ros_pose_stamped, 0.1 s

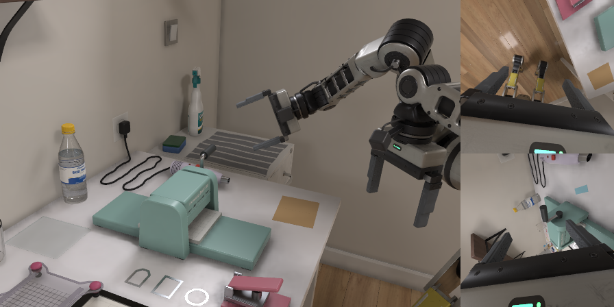R 409 -487 227, 87 -28 -41, -32 31 -89, 110. L 341 -23 248, 0 0 -100, 0 -100 0, 110. Camera 871 467 616, -36 -84 -41, -93 38 5
right_pose: {position: {x: 0.4091, y: -0.4870, z: 0.2274}, orientation: {x: -0.425, y: 0.724, z: -0.407, w: 0.360}}
right_gripper: {position: 0.1098}
left_pose: {position: {x: 0.3407, y: -0.0225, z: 0.2482}, orientation: {x: 1.000, y: 0.000, z: 0.000, w: 0.000}}
left_gripper: {position: 0.1100}

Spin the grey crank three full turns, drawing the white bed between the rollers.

right_pose: {position: {x: 0.4041, y: -0.4854, z: 0.2325}, orientation: {x: -0.425, y: 0.725, z: -0.405, w: 0.361}}
right_gripper: {position: 0.1100}
left_pose: {position: {x: 0.3409, y: -0.0225, z: 0.2481}, orientation: {x: 1.000, y: 0.000, z: 0.000, w: 0.000}}
